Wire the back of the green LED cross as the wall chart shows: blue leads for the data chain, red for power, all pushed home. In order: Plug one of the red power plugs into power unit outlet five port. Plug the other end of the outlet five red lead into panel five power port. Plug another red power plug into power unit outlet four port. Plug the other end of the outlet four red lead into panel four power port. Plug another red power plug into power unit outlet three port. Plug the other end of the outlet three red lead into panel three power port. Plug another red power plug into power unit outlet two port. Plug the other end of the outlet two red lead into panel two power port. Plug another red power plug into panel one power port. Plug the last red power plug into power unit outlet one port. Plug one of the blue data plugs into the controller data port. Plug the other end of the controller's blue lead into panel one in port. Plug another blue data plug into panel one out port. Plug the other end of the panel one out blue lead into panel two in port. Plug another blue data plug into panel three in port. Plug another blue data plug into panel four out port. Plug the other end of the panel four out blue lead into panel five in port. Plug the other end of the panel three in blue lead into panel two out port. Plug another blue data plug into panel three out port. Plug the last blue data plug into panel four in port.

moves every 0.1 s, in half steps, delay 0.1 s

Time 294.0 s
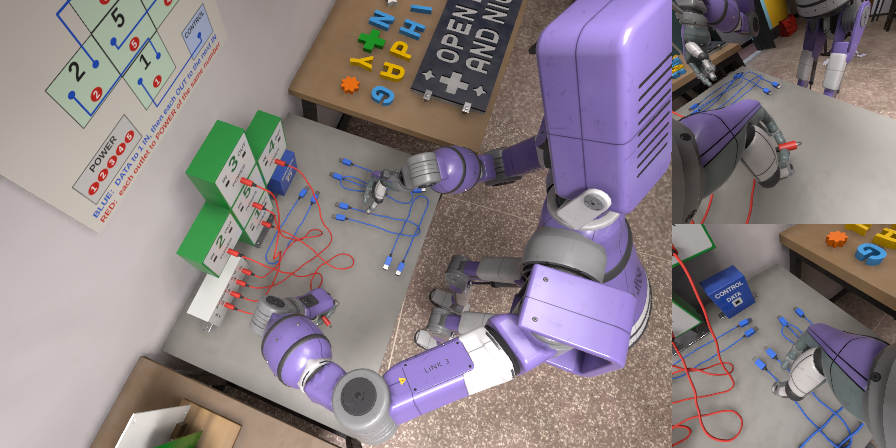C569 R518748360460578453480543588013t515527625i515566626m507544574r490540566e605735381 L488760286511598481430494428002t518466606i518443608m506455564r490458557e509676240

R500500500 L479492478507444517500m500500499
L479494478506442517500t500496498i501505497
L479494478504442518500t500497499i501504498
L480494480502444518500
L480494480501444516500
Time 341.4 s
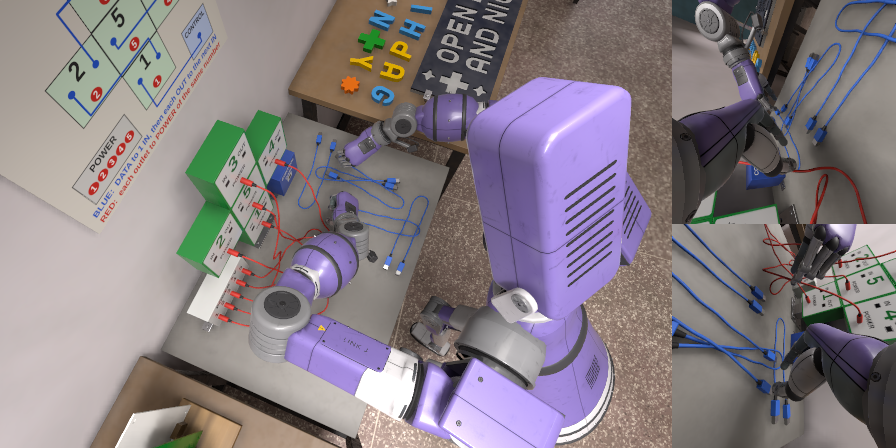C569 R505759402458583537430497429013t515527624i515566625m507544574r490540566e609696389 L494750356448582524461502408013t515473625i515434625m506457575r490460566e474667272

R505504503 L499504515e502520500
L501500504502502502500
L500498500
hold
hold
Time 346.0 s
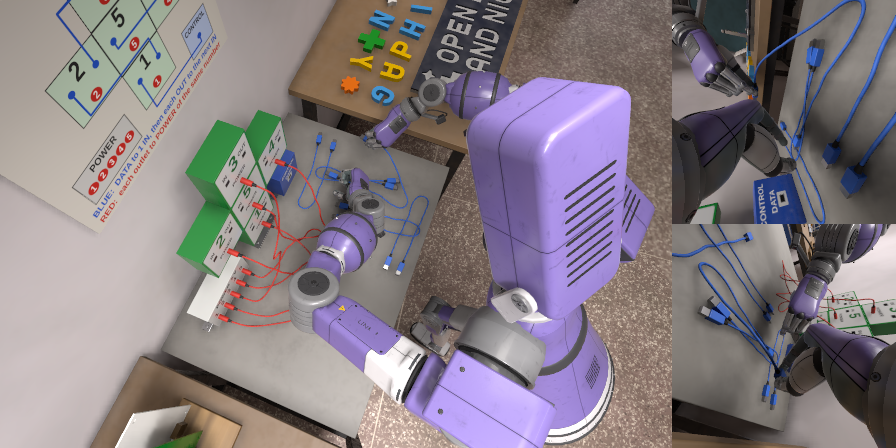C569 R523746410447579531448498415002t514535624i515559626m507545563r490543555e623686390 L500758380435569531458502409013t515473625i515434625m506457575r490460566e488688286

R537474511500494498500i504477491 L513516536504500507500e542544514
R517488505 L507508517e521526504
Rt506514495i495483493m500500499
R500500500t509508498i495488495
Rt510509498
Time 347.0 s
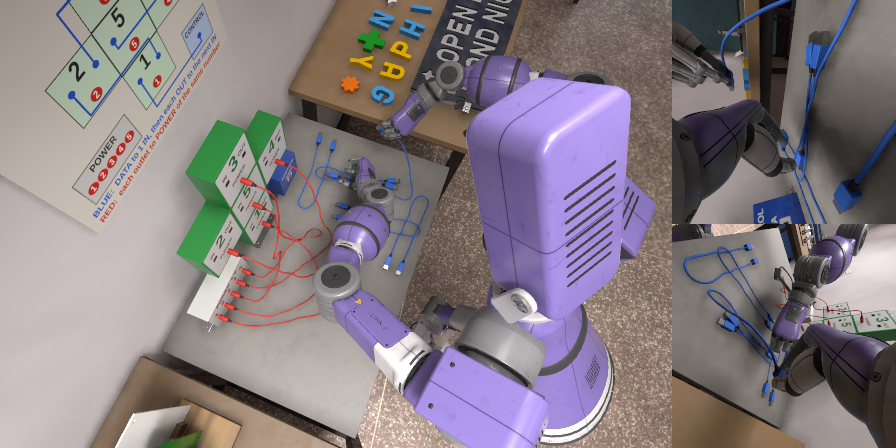C569 R532739412446580528452498412003t518534625i516559626m507545562r490544555e628679390 L503762389431564533458502409013t515473625i515434625m506457575r490460566e498697290

L500500500500498500500
R502498500500498500500 L501500504500490502500e515512503
R504494499 L504500509500480500500e532526508
R506492499502498500500 L504500511500474500500e546532513
R506490499502496500500 L505500513500470500500e557532517
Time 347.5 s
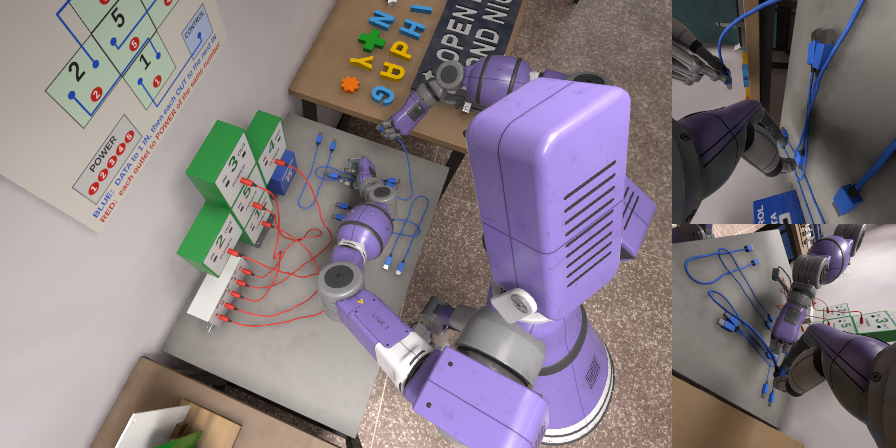C569 R532739412446580527453498412003t517535624i516560626m507545562r490544555e629678390 L503762390429564528465502406013t515473625i515434625m506457575r490460566e501700291

R504492499t500511497i501488496 L504500509502474502500e550524516
R502494502 L503500505500482502500e535516513
L500500502500490500500
L502500502500496500500
hold
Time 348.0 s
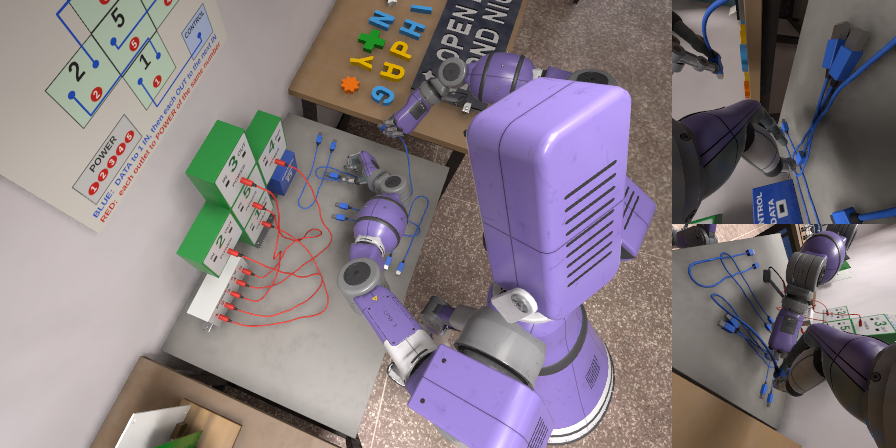C569 R533737412446580527454499411003t516534625i515559626m507545562r490544555e629677390 L504762391425564514483502401013t515473625i515434625m506457575r490460566e511705295

L500500500
hold
hold
R502498498 L499500496500514500500e482508481
R504496497500498500500 L498500492500528500500e464514462
R503494495500498502500 L493500485500540500500e450518447
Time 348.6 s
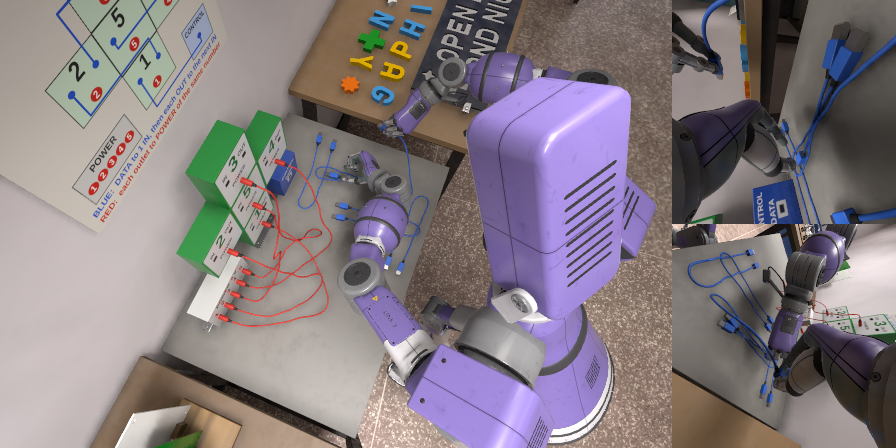C569 R533737412446580527454499411003t516534625i515559626m507545562r490544555e629677390 L504762392425564516480502402013t515473625i515434625m506457575r490460566e510705294

R503492495500498502500 L493500485500546500500e450516443
R504494497t499511497i502488496 L493500487500538500500e462512453
R504496499 L496500493502526500500
hold
L500500500500504500500
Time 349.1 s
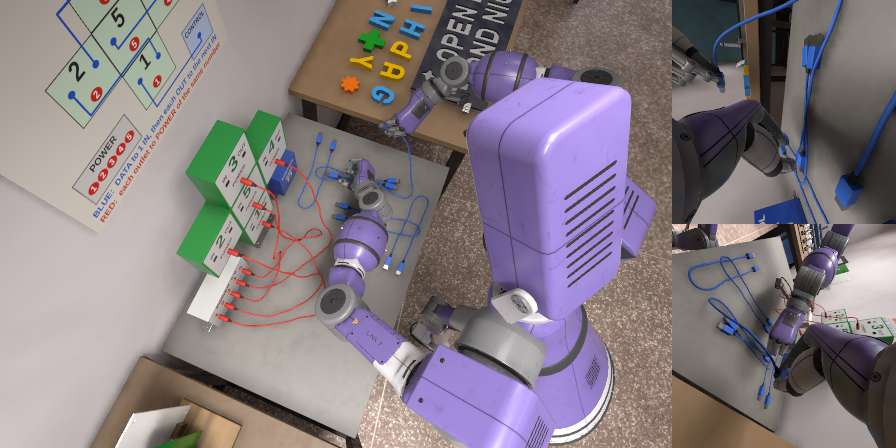C569 R534735411445579527455499410003t515534625i516559626m507545562r490544555e631675389 L503762389434564540450502413013t515473625i515434625m506457575r490460566e500709282

hold
hold
Rt502512496
hold
R506500501498498500500 L502500502500490500500
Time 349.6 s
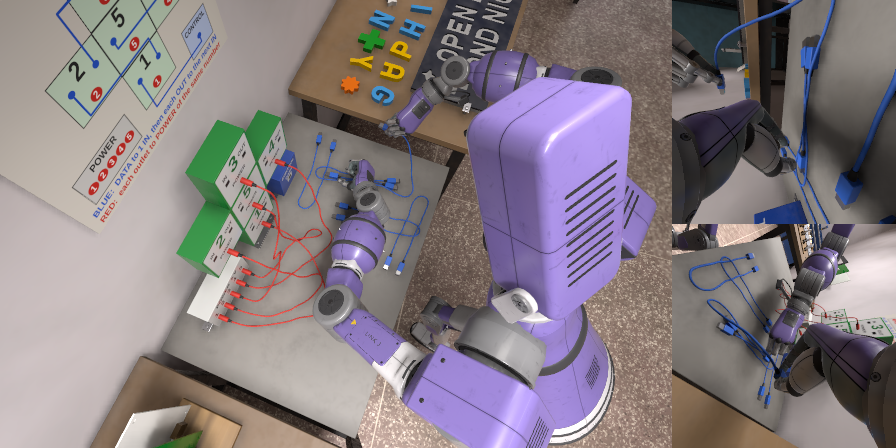C569 R534735411445579526456499410003t514534625i516559626m507545562r490544555e631675389 L503762389435564541448502414013t515473625i515434625m506457575r490460566e499708282

R513502504498496500500 L505500505500476498500
R517502505498496500500 L510500508500466498500
R518502507498496498500 L510500510500464500500
R515502505498496498500 L508500509500470500500
R511502504 L505500505500478500500
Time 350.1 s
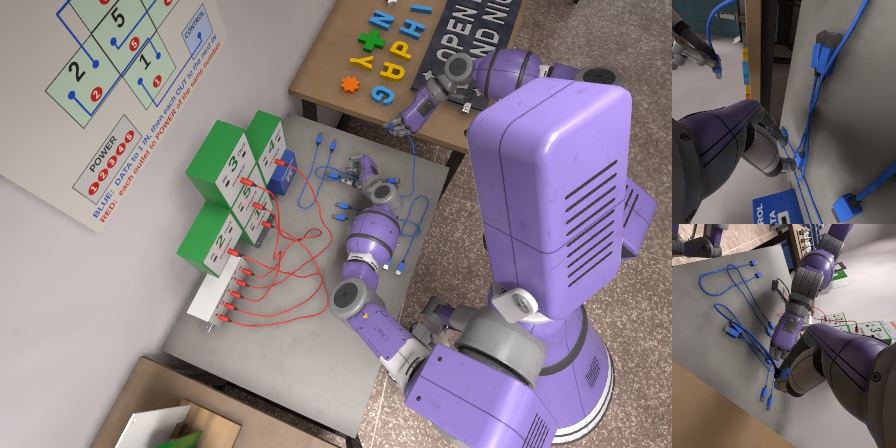C569 R537736412444580523458497409003t514534624i516559626m507545562r490544555e631674389 L504762390428565524470502405013t515473625i515434625m506457575r490460566e507711286

hold
L502500502500496500500
hold
hold
hold
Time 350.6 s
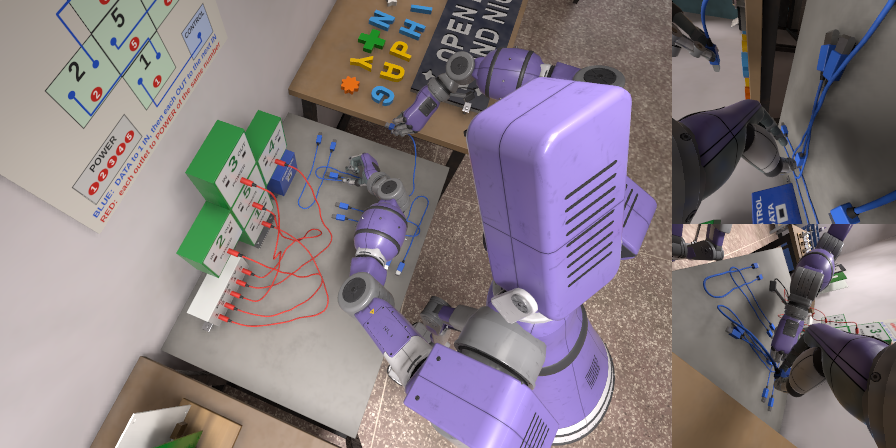C569 R538736412444580523459497409003t514534624i516559626m507545562r490544555e632674389 L505762391426565519477502403013t515473625i515434625m506457575r490460566e512712289

hold
Le487484509
Le477468517
Le475460519
Le482460520
Le486464519
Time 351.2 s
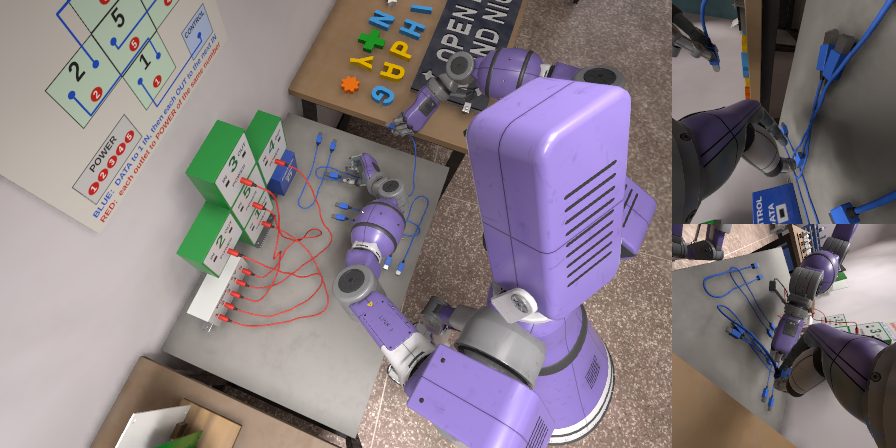C569 R538736412444580523459497409003t514534624i516559626m507545562r490544555e632674389 L505762391426564519477502403013t515473625i515434625m506457575r490460566e509707292

hold
hold
R500500500
hold
hold
L486512503500504502500
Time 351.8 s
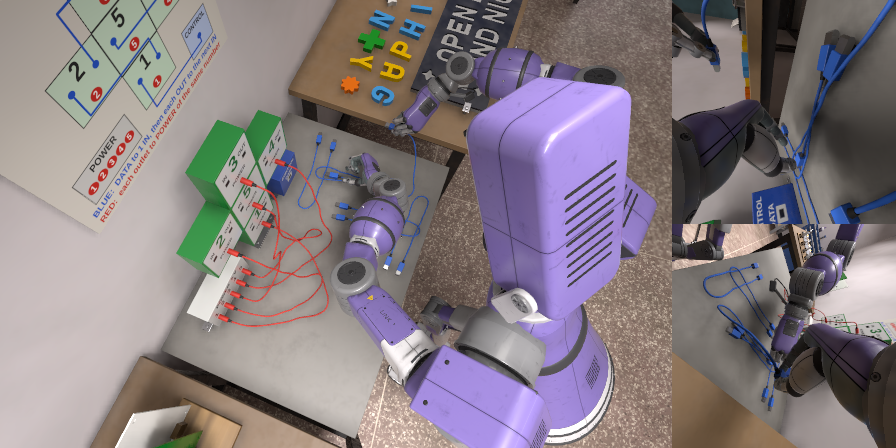C569 R538736412444580523459497409003t514534624i516559626m507545562r490544555e632674389 L505762391426565519477502403013t515473625i515434625m506457575r490460566e507702294

L473526506500508502500e504518489
L466532505498508500500e509526484
L468532504500506500500e514526487
L479524506e515520493
L489518504500502500500e514514497
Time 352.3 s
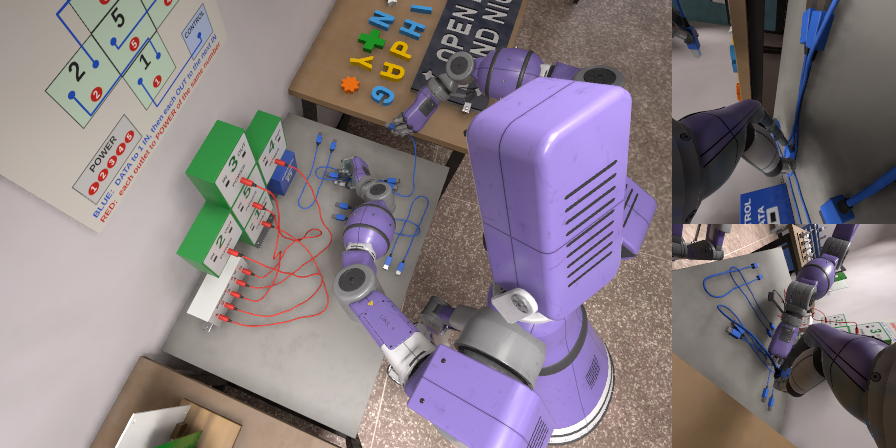C569 R538736412444580523459497409003t514534624i516559626m507545562r490544555e632674389 L498768392427564522472501404013t515473625i515434625m506457575r490460566e509706292

L495510503500502500500
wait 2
Lt500499499
Li500499500
Lt501495499i500502500
Lt500496500i500504500
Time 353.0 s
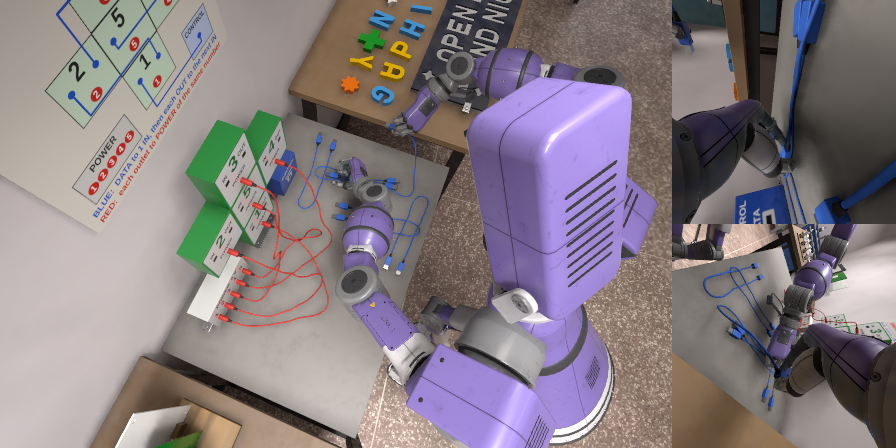C569 R538736412444580523459497409003t514534624i516559626m507545562r490544555e632674389 L497770393427564523471502404012t515472624i515435625m506457575r490460566e510708292

hold
Lt500497500i500505500
Lt501497500i500501500
Lt501496500i500499500
hold
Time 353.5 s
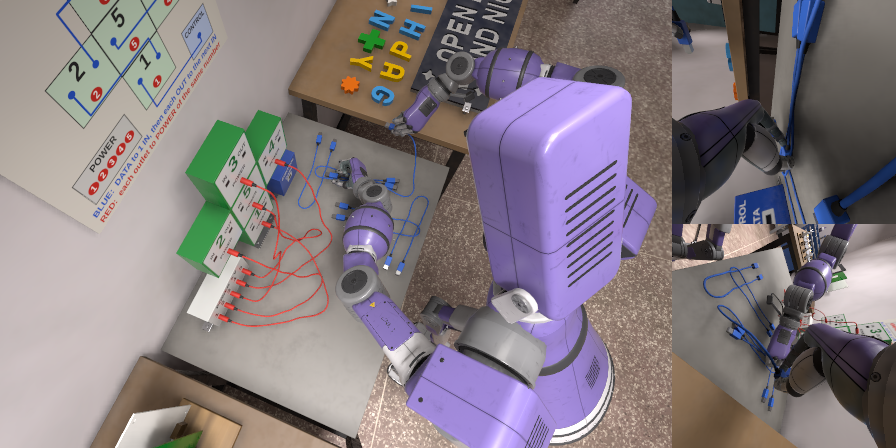C569 R538736412444580523459497409003t514534624i516559626m507545562r490544555e632674389 L497770393427564523471502404006t514468624i515437626m506457575r490460566e510708292

Lt501495500
Lt501495500
Lt501494500i500501500
Lt501493500
Lt501493499
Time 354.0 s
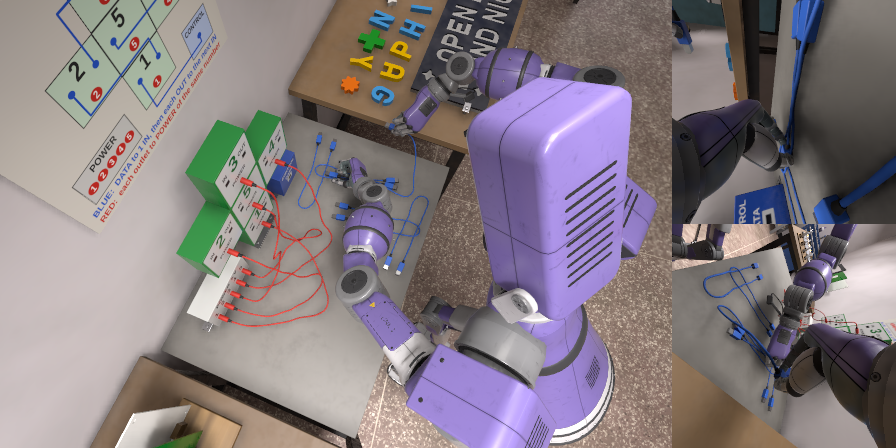C569 R538736412444580523459497409003t514534624i516559626m507545562r490544555e632674389 L497770392427564523471501404004t514465625i515436626m506457575r490460566e510708292

Lt501492499
Lt501490499
hold
Lt502491497i501508498m500500499
Lt503483493i503517495m500500497r500500497
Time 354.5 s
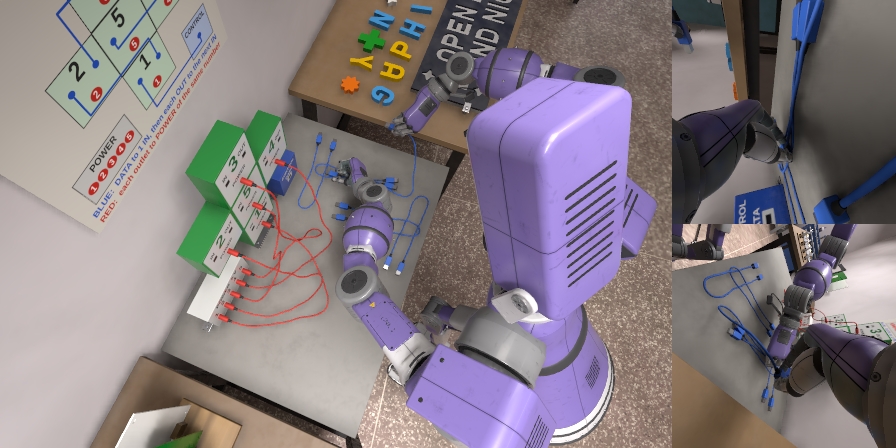C569 R538736412444580523459497409003t514534624i516559626m507545562r490544555e632674389 L497770392427564523471501404001t513461626i515434626m506457575r490460566e510708292

Lt504476489i504525491
Lt503477491i504523492m500500497r500500497
Lt503476490i504525491m500500497r500500497
Rt503512497 L502498500m500500497r500500497
L502488500t504479492i504522493m500500497r500500497e497502495
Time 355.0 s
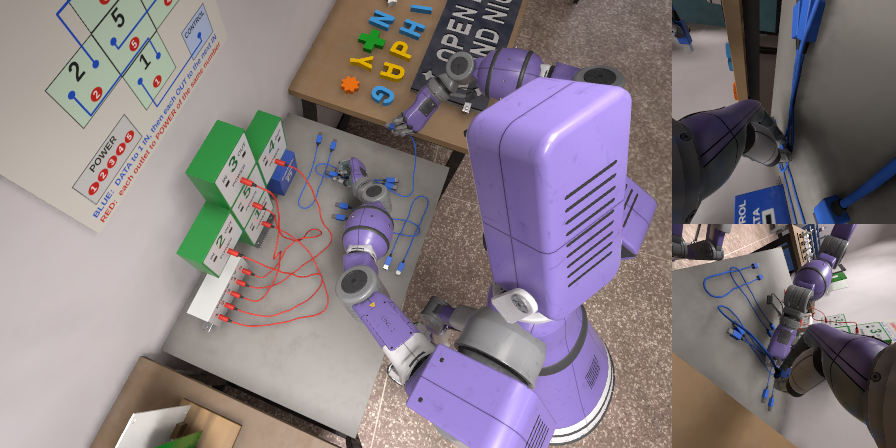C569 R538736412444580523459497409003t514534624i516559626m507545562r490544555e632674389 L497770393427564523471502404000t513460625i515436626m506456571r490460562e510708292

L500474500t503485495i503515496m500500497r500500497e492504489
L498460500t502487496i502513497m500500497
L498454500t502487496m500500497r500499497
L498460500i501513496m500500497
L500476500500498500500m500500497
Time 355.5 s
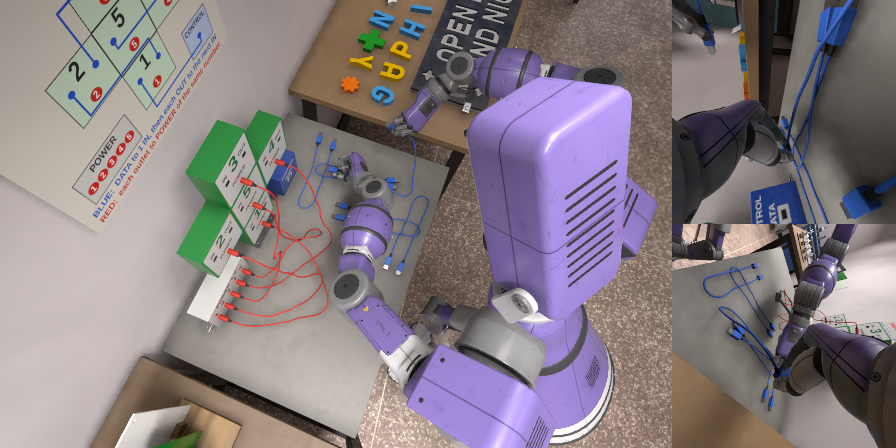C569 R538736412444580523459497409003t515534625i516559626m507545562r490544555e632674389 L497762392427564523471502404000t514460625i515436626m506456566r490459557e507707290

L500488500r500499499
L500496500
Lm500499499r500498499
hold
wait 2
R497492505498498500500t501512496 L499492474500500502500
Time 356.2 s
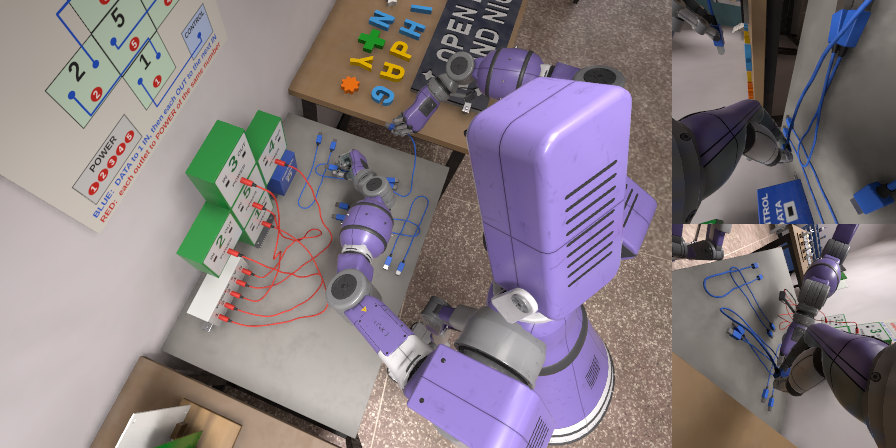C569 R538736412444580523459497409003t515534625i516559626m507545562r490544555e632674389 L497759392427564522472502404000t514461625i515436626m506455563r490457556e506707289

R495484507498496500500 L497482445501502504500
R491478508500494500500 L494476418499502506500t501485495i502514496
R490474510500494500500 L492470402500502508500t502483494i503516495
R492474512498494500500 L493468395500502508500t502481493i503518494e438500415
R493472514498494500500 L494466391500502508500t502479492i503520493e442494414
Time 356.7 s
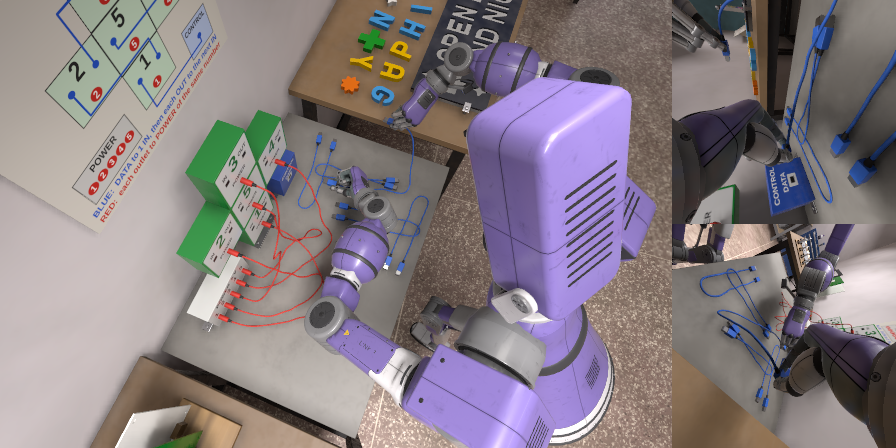C569 R537731415443580520463496407003t515534625i516559626m507545562r490544555e630676390 L496753375424561524470501405000t514460625i515436626m506455563r490457556e495709276

R490472512498494500500 L492466389500502508500t503477491i503522492e452492412
R490470512500494500500 L492466391500502508500t503475489i504524491e460490412
R490472512500494500500 L493468393500502508500e466488413
R492476512498494500500 L494470401500500508500e474486420
R494480509498496500500 L495478425499500506500
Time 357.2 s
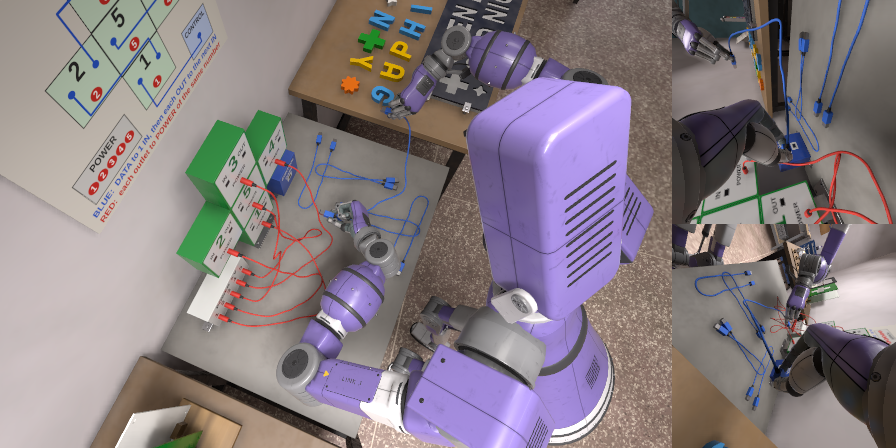C569 R534724418442580515468495405003t515534625i516559626m507545562r490544555e625678391 L494744347421555526468499405000t514460625i515436626m506455563r490457556e483707253

R495486507 L496484450499500504500
L497492474
Lt503482493i503518494
Lt502488496i502513496
hold
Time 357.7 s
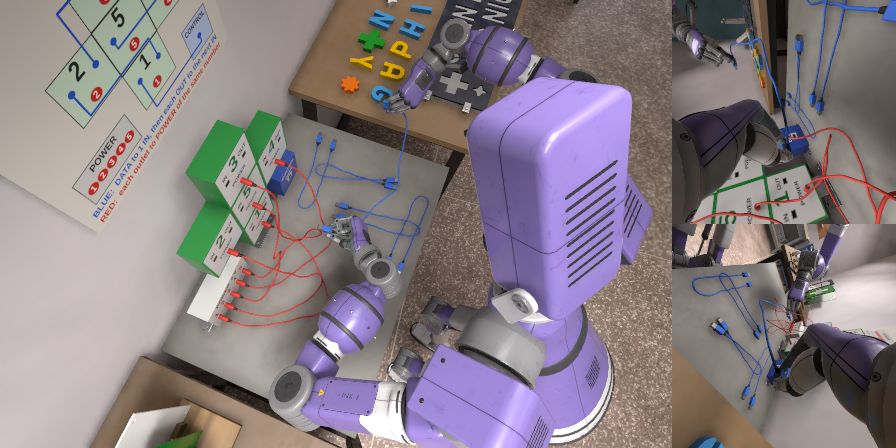C569 R533721419442580514469494405003t515534625i516559626m507545562r490544555e623679392 L493741338420553526468498405000t514460625i515436626m506455563r490457556e480705242

R500500500500498500500
hold
Rt500512496
hold
hold
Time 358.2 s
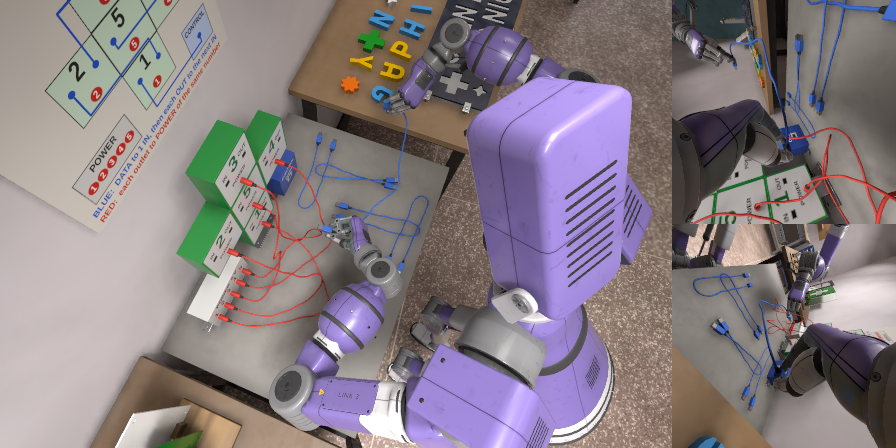C569 R534721419441580514470494405003t515534624i516559626m507545562r490544555e623679392 L493742338419553526468498405000t514460625i515436626m506455563r490457556e480705243

hold
hold
hold
hold
hold
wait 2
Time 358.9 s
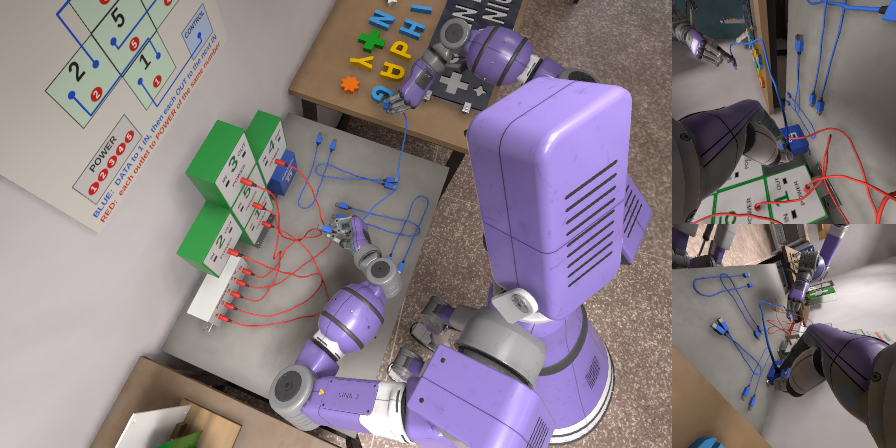C569 R533721419441580514470494405003t514535624i516559626m507545562r490544555e623679392 L493741338419553526468498405000t514460625i515436626m506455563r490457556e480705243

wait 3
Le495494505
L502500500e485474515
Le475456528
Lt501486495e473446536
Lt501484494i502516495e475444538
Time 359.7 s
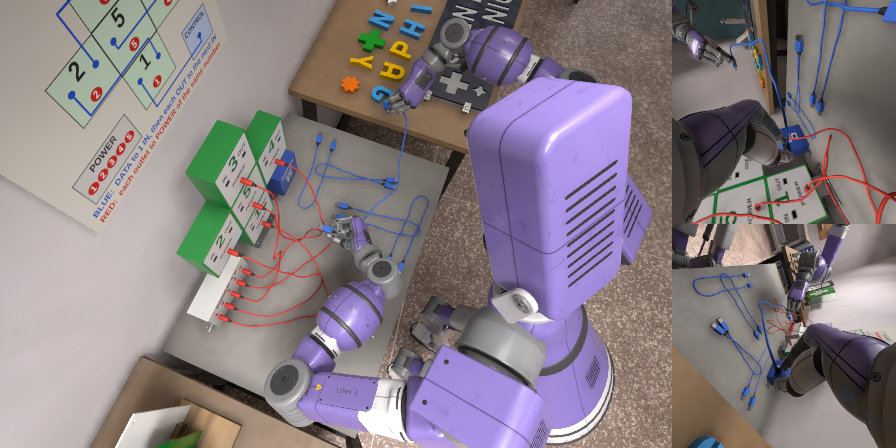C569 R533721419441580514470495405003t514535624i516559626m507545562r490544555e623679392 L494741338419553526468498405000t514460625i515436626m506455563r490457556e477700246

Lt502482493i503518494e480440541
Lt502480492i503520493e484442540
Lt503478491i504523492
Lt503476490i504525491e496486511
Lt503479492i504522493
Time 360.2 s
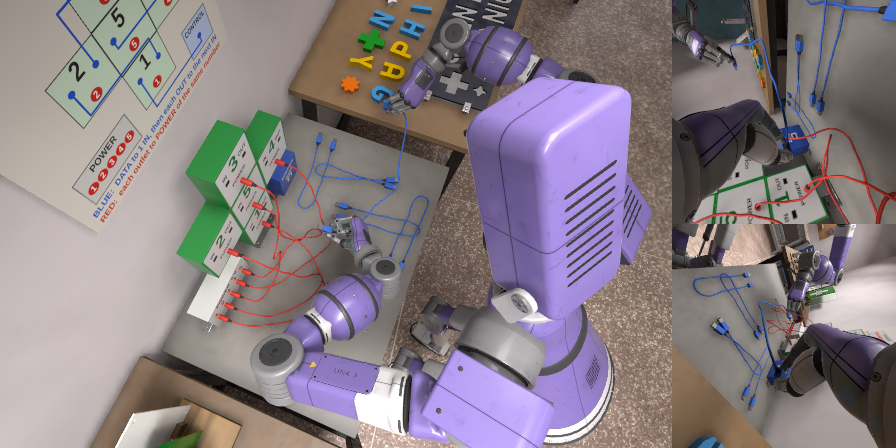C569 R533721419441580514470494405003t514535624i516559626m507545562r490544555e623679392 L494742338419553526468498405000t514460625i515436626m506455563r490457556e473687255

Lt502485495i503515496
Lt501488496i502513496
hold
hold
hold
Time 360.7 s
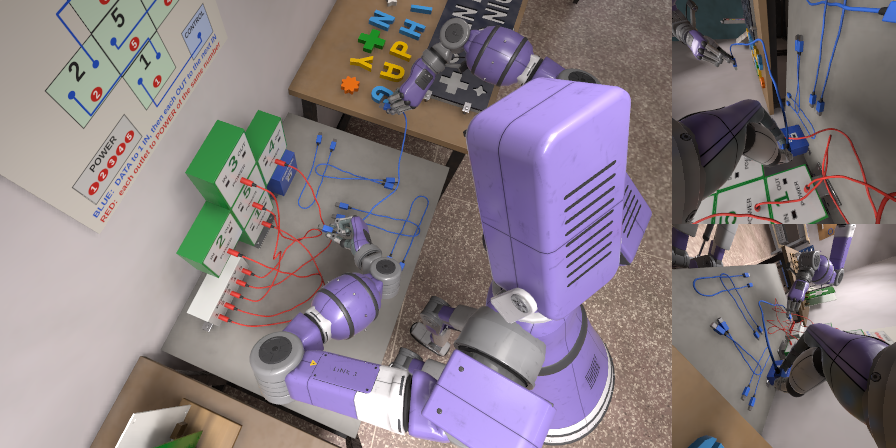C569 R533721419441580514470494405003t514535624i516559626m507545562r490544555e623679392 L494741338419553526468498405000t514460625i515436626m506455563r490457556e472686255

hold
R486510480500502500500 L496496493
R471520459 L493490485500502500500
R459530437498502500500e502506498 L489486478502504498500
R450538424498504500500t502512497 L489484474
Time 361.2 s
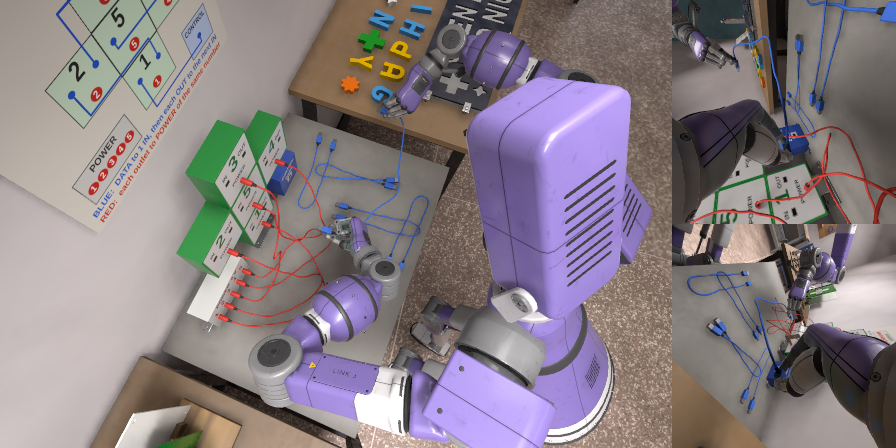C569 R531723415442580514469494405003t514535624i516559626m507545562r490544555e623680391 L493741336420553526468498405000t514460625i515436626m506455563r490457556e472685253

R447540419t502513496i502487496 L488482472502504498500
R446542417498504500500t502515495i502485495 L488482472501504496500
R446540417498504500500t503517494i503483494 L488482472
R445542417498504500500t503519494i504481493 L488482472502502498500e492474461
R445540419t503521493i504479492 L488482472502504498500
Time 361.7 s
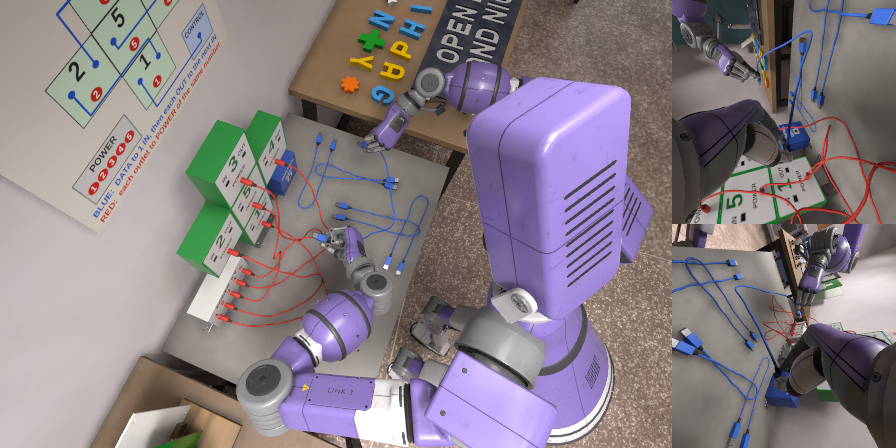C569 R517734394442580515466493406002t514535624i516559626m507545562r490544555e620686391 L490736329422555529465500406000t513460625i515436626m506455563r490457556e469681243

R445540419498504500500t503522491i503477490 L486484472501504496500
R445540430 L481488477
R446536446t504521492i499476490e454534493 L474492485502502498500
R446534474500502500500t508519492i495477489 L461502500
R447530501t511518493i495477489 L450510514
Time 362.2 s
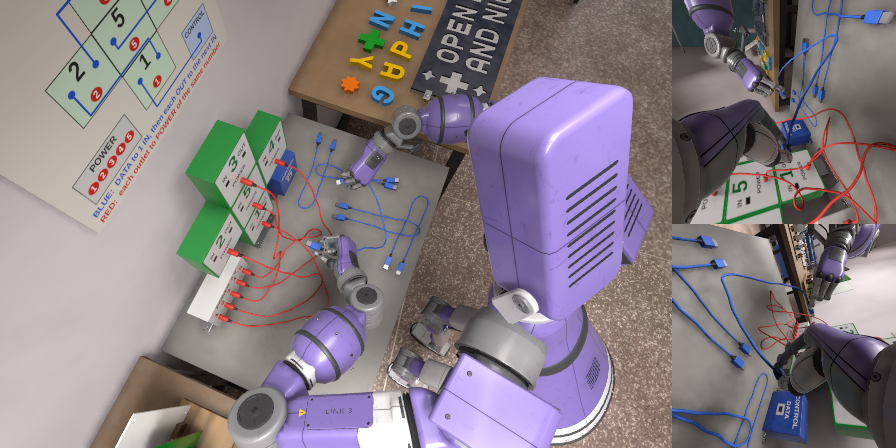C569 R502744375443580516464492407000t510539623i526557626m507545562r490544555e609696389 L486732323424557532462502408000t513460625i515436626m506455563r490457556e468675232

R448530515t513519493 L443514522e498486498
R449528520t513522492i501478490 L440516524
R447528523t508517495i502486495 L440518524
R447528523t502515495i501488496 L442520524t502487496
R447528521t500513496i499488496 L442518524t502485495i502515496
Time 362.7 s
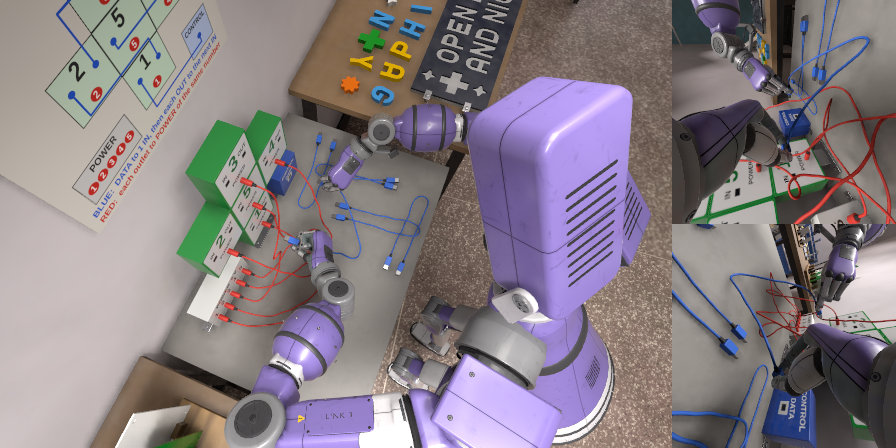C569 R489752378443581516463492407003t519534625i518558626m507545562r490544555e594703385 L471736328424557533462502408000t513460625i515436626m506455563r490457556e468673231

R447528521t500515495i502487495 L440518524t502487496i502513497
R449528522t500517494i503484494 L444518524e497498517
R453524520t500519493i503481493 L447516521t502486495i502515496
R464520515t500521492i504479492 L458510517t502487496i502514496
R478512511t500523491i504477491 L474506511
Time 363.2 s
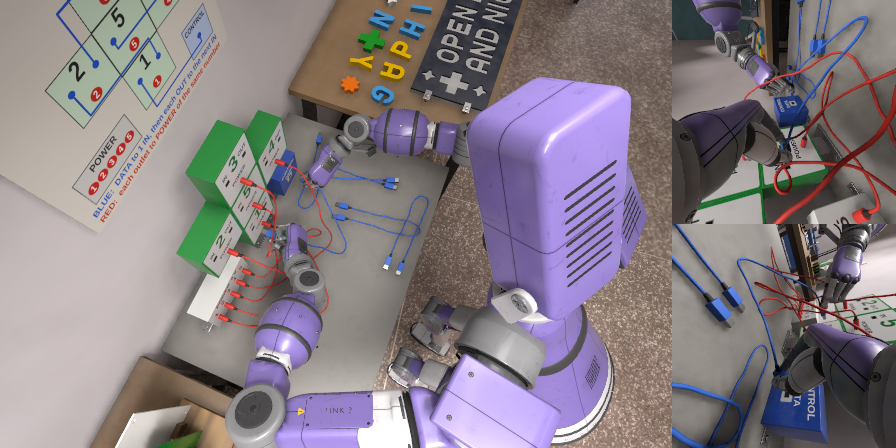C569 R475760384443581516463492407002t518535624i516559626m507545562r490544555e578707380 L456741334424557533462502408000t513460625i515436626m506455563r490457556e468674234

R491506504t500520493i503480492 L489502504
Rt500513496i499486495
Rt503511497i498488496
R500500500i502489497 L500500500
L498502500500500498500
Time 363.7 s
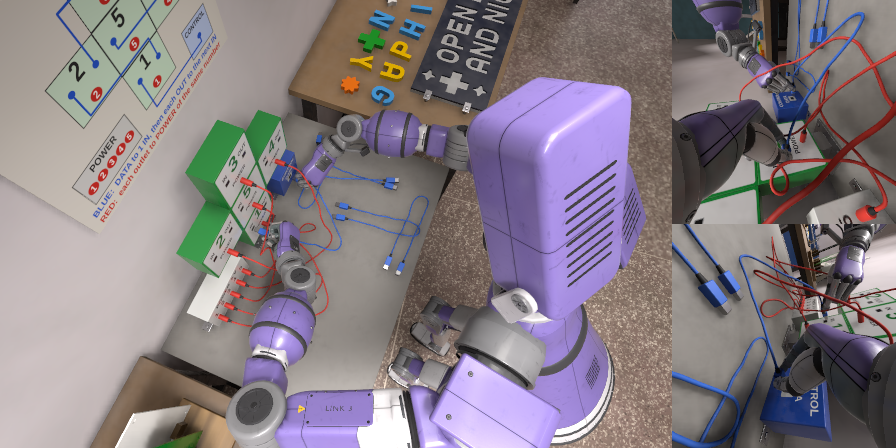C569 R472761385443580516463492407003t515534625i516559626m507545562r490544555e573707378 L453742336425557533462502408000t513460625i515436626m506455563r490457556e468674235

R496500501500500502500i502488496 L496500503498502492500
R492500502501498504500 L495500505499502486500
R491500506 L494500509500502488500
R494500509t500511496 L494500509
R495500505 L495500503
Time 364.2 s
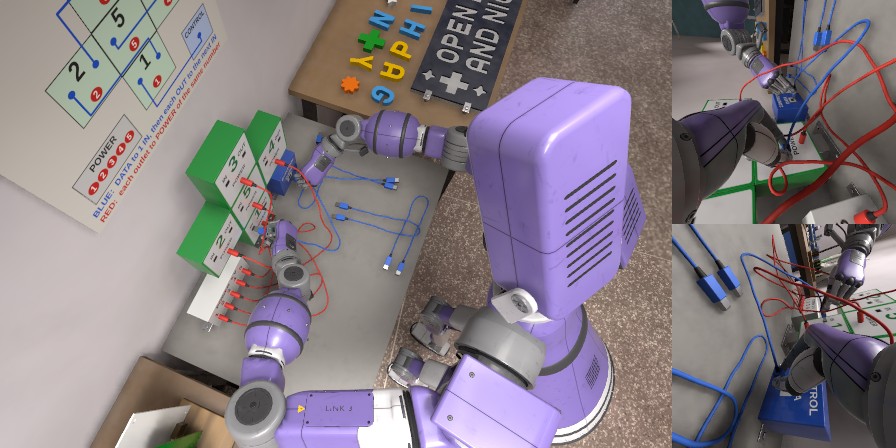C569 R471761385441579516464492407003t517535625i516560626m507545562r490544555e572707377 L452742337429562533461505408000t513460625i515436626m506455563r490457556e468673236

R495500497 L495500497
R494500491 L494500493t502485494i502515495
R494500493 L494500491t502487495i502513496
R498500498 L496500499t502485495i502515496
R501500506 L499500506t502487496i502513497
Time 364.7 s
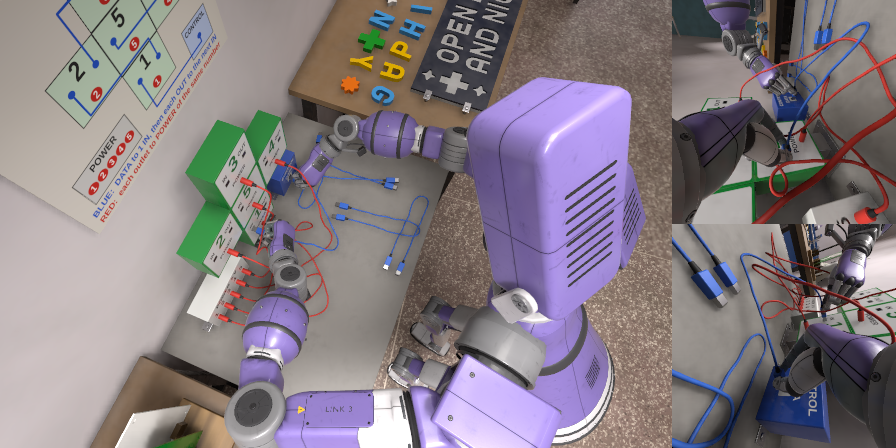C569 R469761385441579516464492407003t516534624i516559626m507545562r490544555e570707377 L451742336429562533461505408000t514461625i515436626m506455563r490457556e468673235

R502500510 L502500510
R502500510 L502500508i502513496
R496500503 L497500505
R494500499 L494500499
R493500497t499512497i502487496 L493500497t501484495i502515496
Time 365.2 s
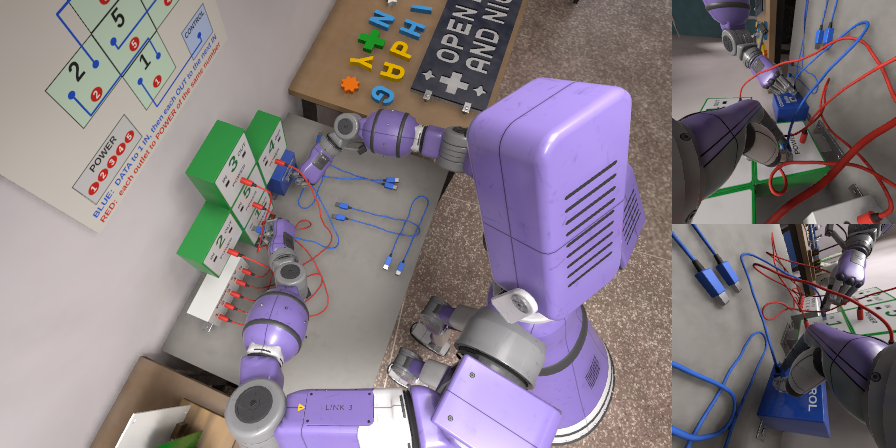C569 R470761386441579516464492407003t516535624i516559626m507545562r490544555e570706377 L451742337429562533461505408000t515461625i515436626m506455563r490457556e468673236

Rt499515496i503485495m500500501 Lt502482494i503517495
Rt499517495i503483494 L496502501t502480493i503520494
Rt499519493i503481492 Lt502479491i504522492
Rt499521492i503478491 Lt502477490i504524491
Rt499522491i504476490 Lt502476490i504525491
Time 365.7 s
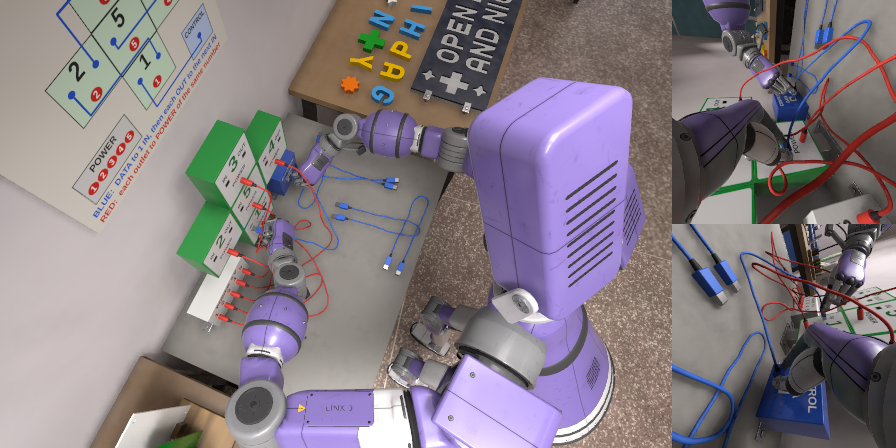C569 R469761386441580516464492407002t517535625i516559626m507545563r490544555e570706377 L450742337430563534461505408000t515460625i515435626m506455563r490457556e468673236

R494500501
R493500504
R493500504
hold
hold
